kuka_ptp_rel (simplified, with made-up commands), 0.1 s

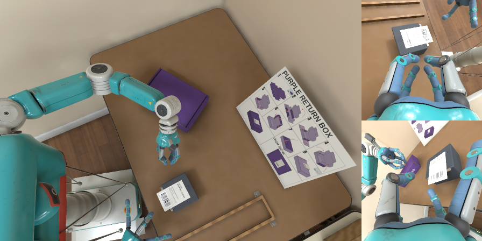R joints 2 24 -28 131 -151 41 2, 406 -75 150, 68 70 -23, -25 -8 -97, 40, tips 0 -27 123, 96 0 108, 0 26 123, -95 0 110. L joints 57 42 -43 83 -75 77 -91, 498 108 173, -14 -70 -70, -62 -49 62, 18, tips 0 16 123, 15 0 123, 0 -15 123, -15 0 123. Torso joints 414. Base. Camera 529 -35 1018, 5 32 -94, 99 -16 -1

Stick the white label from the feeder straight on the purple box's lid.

R: PTP_REL {A1 -0.10, A2 -0.07, A3 -0.19, A4 -0.44, A5 -0.01, A6 -0.46, A7 -0.27}
R: GRIP(37.3)
R: SET_thumb({thumb_x 0.0, thumb_y 3.9, thumb_z 0.4})
R: SET_middle({middle_x 0.0, middle_y -2.5, middle_z 0.1})
